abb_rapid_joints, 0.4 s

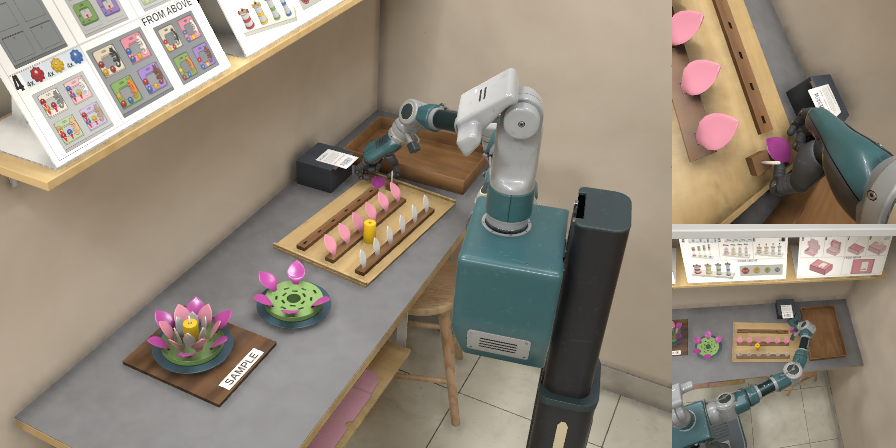R joints 55 83 -71 48 126 -53 -72, 443 -691 21, -1 -16 -99, 94 33 -6, 30, tips 15 16 107, 16 78 108, 6 44 74, -10 40 66, -21 39 60. Torso joints 647. Base. Camera -10 1113 1125, 25 -79 -56, -95 -30 0
MoveAbsJ [55.3,83.4,-70.7,48.4,126.3,-53.2,-71.8], vmax, fine, tool0;
g_MoveTo 29.6;
Set_thumb [15.5,16.4,107.1];
Set_index [15.9,78.2,108.0];
Set_middle [6.4,43.8,74.1];
Set_ring [-9.8,40.0,66.0];
Set_little [-21.2,39.4,59.7];
Set_torso [646.8];
Set_base [0.0,0.0,0.0];

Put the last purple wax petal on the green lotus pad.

MoveAbsJ [54.2,82.7,-70.7,47.2,127.6,-52.5,-73.2], vmax, fine, tool0;
g_MoveTo 29.7;
Set_thumb [15.4,16.2,107.1];
Set_index [15.8,77.8,107.2];
Set_middle [6.3,43.8,74.2];
Set_little [-21.0,39.4,59.8];
Set_base [-0.1,-0.1,0.0];
